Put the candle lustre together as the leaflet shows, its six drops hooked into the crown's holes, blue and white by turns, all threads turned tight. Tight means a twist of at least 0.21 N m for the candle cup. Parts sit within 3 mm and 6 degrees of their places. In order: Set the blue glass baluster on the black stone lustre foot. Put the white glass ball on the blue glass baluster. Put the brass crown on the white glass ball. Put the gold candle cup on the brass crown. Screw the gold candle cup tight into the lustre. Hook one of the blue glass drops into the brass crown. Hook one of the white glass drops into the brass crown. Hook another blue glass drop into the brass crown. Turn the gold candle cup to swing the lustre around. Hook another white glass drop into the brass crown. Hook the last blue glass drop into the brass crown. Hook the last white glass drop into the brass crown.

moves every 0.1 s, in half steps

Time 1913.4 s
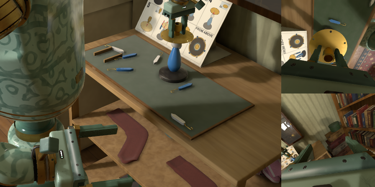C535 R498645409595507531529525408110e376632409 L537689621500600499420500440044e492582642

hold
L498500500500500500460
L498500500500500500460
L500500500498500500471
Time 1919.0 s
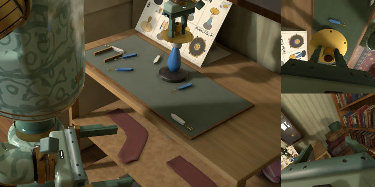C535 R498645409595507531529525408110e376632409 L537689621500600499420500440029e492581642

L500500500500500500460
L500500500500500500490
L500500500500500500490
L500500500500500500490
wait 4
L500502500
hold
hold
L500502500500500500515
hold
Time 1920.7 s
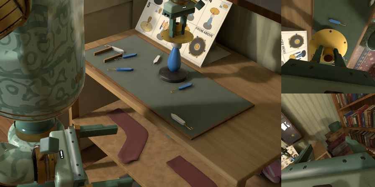C535 R498645409595507531529525408110e376633409 L537689621500600499420500440029e492581642

L500500500500500500464
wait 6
L500502500
hold
hold
L500502500500500500515
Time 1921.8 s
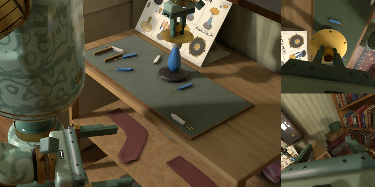C535 R498645409595507531529525408110e376632409 L537689621500600499420500440029e492581642

hold
hold
hold
L498500502498500498460
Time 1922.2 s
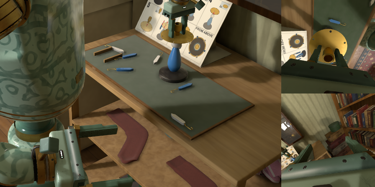C535 R498645409595507531529525408110e376632409 L537689621500600499420500440043e492581642

L498500502498500498460
L500500500500500500470
hold
hold
hold
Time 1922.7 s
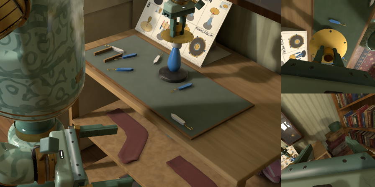C535 R498645409595507531529525408110e376632409 L537689621500600499420500440029e491582642

hold
hold
L500502500
hold
hold
L500502500500500500515
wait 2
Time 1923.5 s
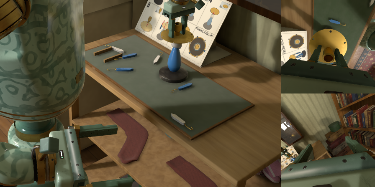C535 R498645409595507531529525408110e376632409 L537689621500600499420500440044e491582642

hold
L498500500500500500460
L498500500500500500460
L500500500500500500468
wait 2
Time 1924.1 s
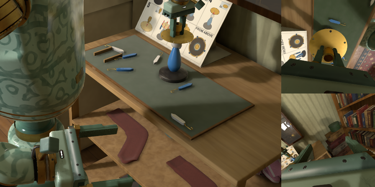C535 R498645409595507531529525408110e376632409 L537689621500600499420500440029e491581642

hold
hold
hold
L500502500
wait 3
L500502500500500500515
hold
hold
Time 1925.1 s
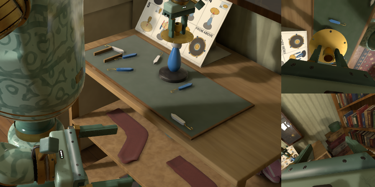C535 R498645409595507531529525408110e376632409 L537689621500600499420500440044e492582642

hold
L498500500500500500460
L498500500500500500460
L500502500500500500467
hold
